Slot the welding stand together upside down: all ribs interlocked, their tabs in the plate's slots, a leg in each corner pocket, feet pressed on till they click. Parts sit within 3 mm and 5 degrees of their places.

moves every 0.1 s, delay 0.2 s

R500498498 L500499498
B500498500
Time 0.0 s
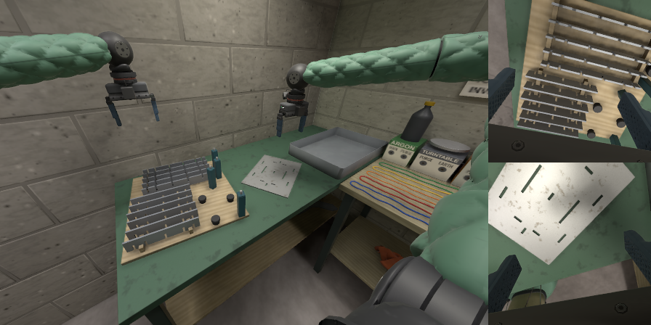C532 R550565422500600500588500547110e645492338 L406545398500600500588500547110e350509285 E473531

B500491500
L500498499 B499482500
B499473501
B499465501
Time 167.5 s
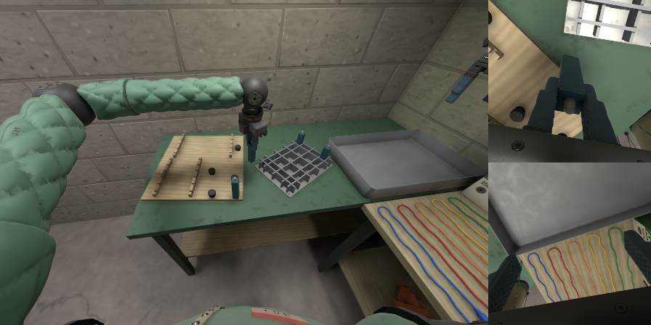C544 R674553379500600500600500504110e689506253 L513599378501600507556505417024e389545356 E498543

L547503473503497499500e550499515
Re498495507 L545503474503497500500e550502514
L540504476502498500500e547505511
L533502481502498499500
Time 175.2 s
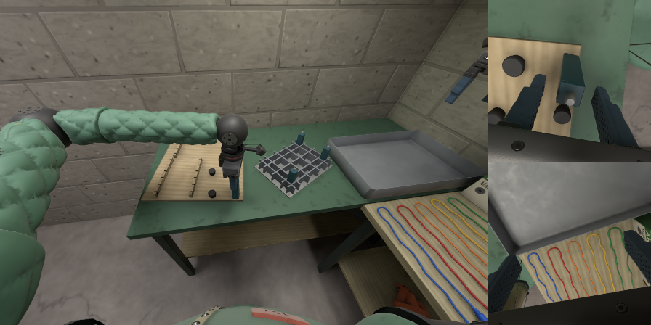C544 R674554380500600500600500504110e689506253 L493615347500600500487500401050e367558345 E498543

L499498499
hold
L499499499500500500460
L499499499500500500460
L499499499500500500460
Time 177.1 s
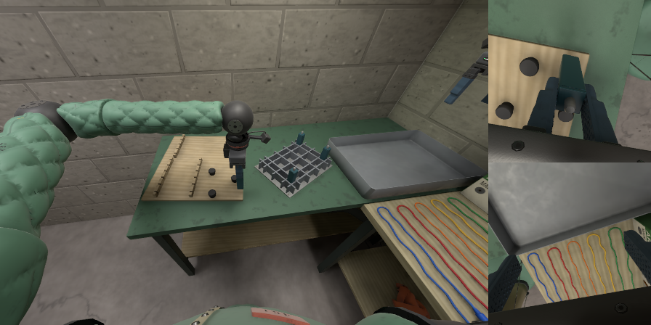C544 R674554380500600500600500504110e689506253 L498606353501600501499501400024e370554347 E498543

L522496525503483498500e523498513
L523496527503482498500
L523496527503482498500
L523494527504481498500
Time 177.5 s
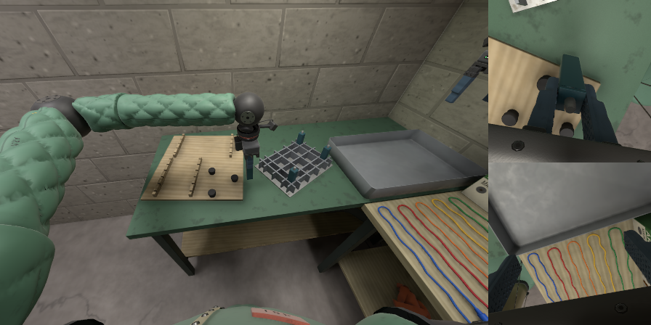C544 R674552380500600500600500504110e689505253 L506603363503600505521504402024e378551351 E498543

L523497526504482498500
L524498528504482499500
L525498529503483499500
L522498525503487499500
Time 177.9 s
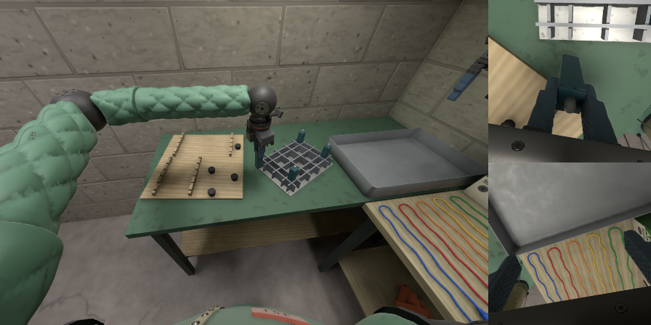C544 R674551380500600500600500504110e688505253 L516602375503599511546508412024e387550356 E498543

L518499521502491499500
L512501513
L507502508
L502500503501500500500
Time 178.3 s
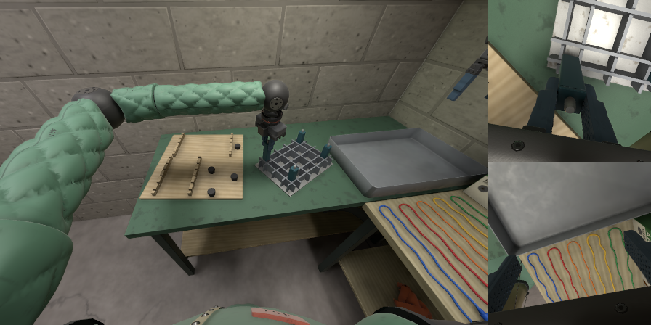C544 R674551379500600500600500504110e688505253 L525602385502599514561510421024e398550360 E498543

hold
hold
hold
L499502499
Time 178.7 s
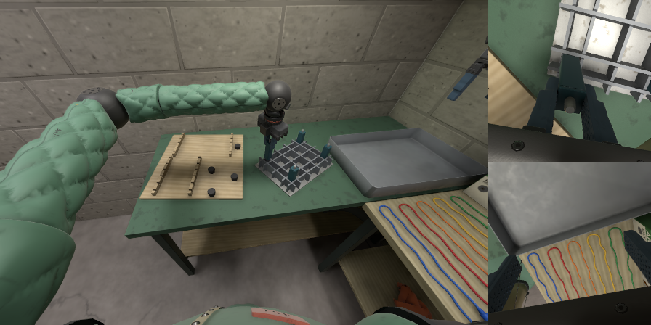C544 R674551379500600500600500504110e688505253 L526603387502599514561511422024e400551361 E498543

L499505499
L499505499
L499502499
L499501497
L498499496
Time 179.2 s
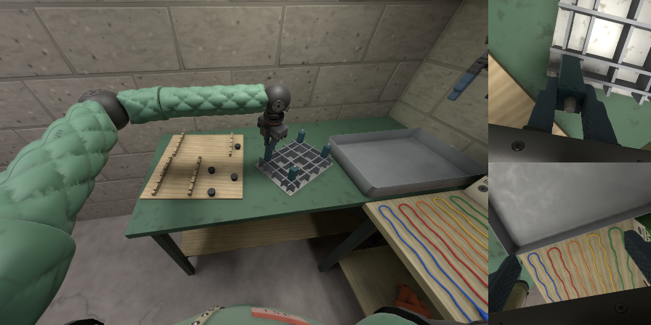C544 R674551379500600500600500504110e688505253 L526605387501599514561510422024e400552361 E498543

L498498495
L498499496
L499500498497500500500
L499502502494500500500
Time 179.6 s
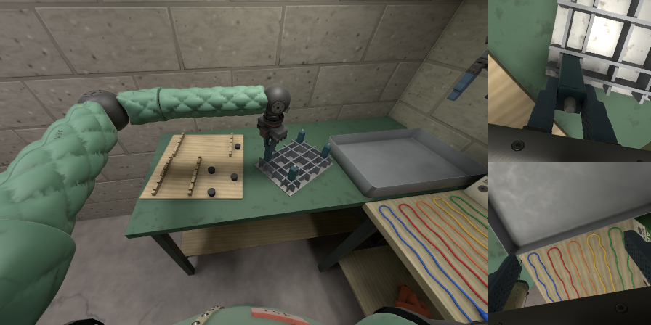C544 R674551379500600500600500504110e688505253 L526605386502599514561511422024e400552360 E498543

L500506505491500501500
L500509507490500502500
L500511506492500502500
L500512504
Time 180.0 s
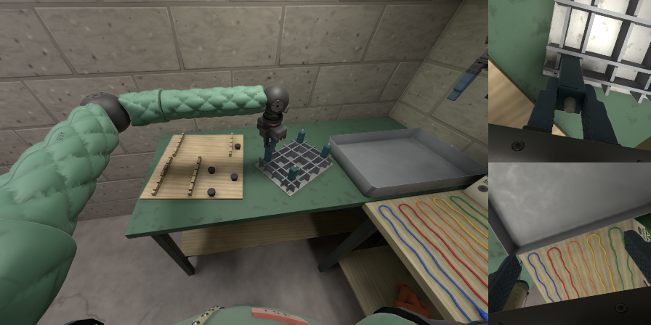C544 R674551379500600500600500504110e688505253 L526607387502600508561505421024e401555361 E498543

L500512500499500500500
L499510499
L499508499
L499504500
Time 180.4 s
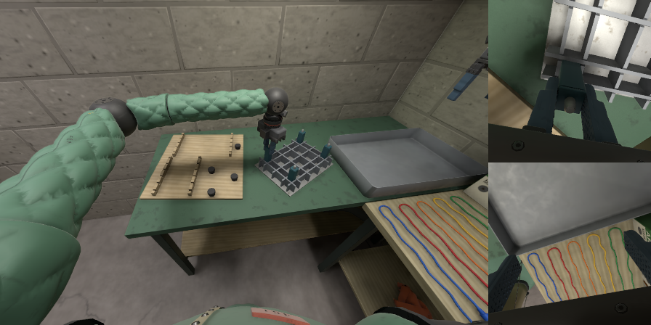C544 R674551379500600500600500504110e688505253 L526613389500600500561500421024e403558361 E498543

L499501499
hold
hold
hold
